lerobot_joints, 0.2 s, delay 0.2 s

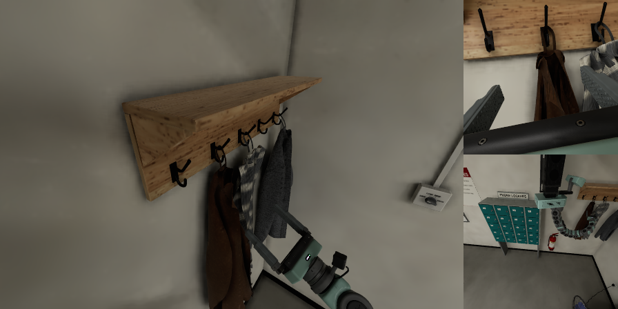R joints 33 11 -6 23 97 -28 -63, 696 50 1465, 43 84 34, 87 -49 10, 110. Torso joints 507. Base. Camera 308 27 1865, 85 26 -46, 29 -96 0
{"j1.pos": 33.4, "j2.pos": 10.7, "j3.pos": -6.3, "j4.pos": 22.7, "j5.pos": 97.1, "j6.pos": -28.1, "j7.pos": -63.2, "grip.pos": 100, "t1.pos": 507.3, "forward.pos": 0.0, "left.pos": 0.0, "turn_left.pos": 0.0}

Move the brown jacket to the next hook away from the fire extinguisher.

{"done": true}
